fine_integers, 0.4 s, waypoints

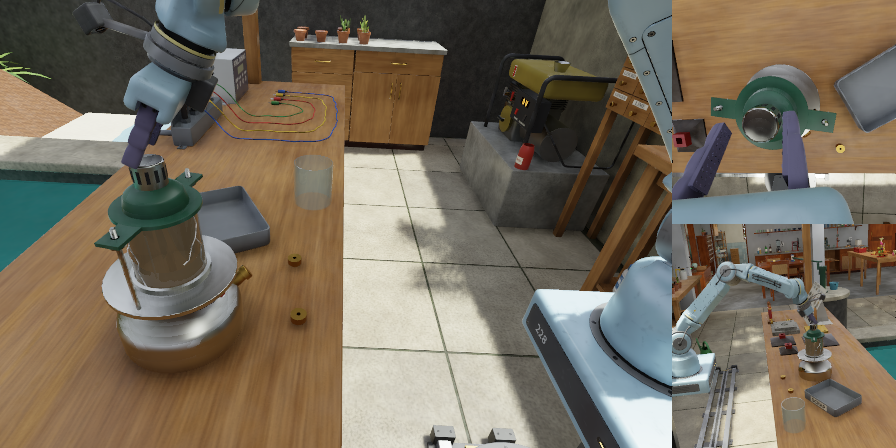R 722 -80 293, 49 5 -87, 13 -99 1, 53. Base. Camera 504 343 460, -1 -84 -55, -100 -2 5
72235,-8003,29335,-30104,-2033,-7945,5304,0,0,0

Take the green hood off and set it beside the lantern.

72147,-7624,26278,-30098,-2025,-7937,4604,-1,-12,0
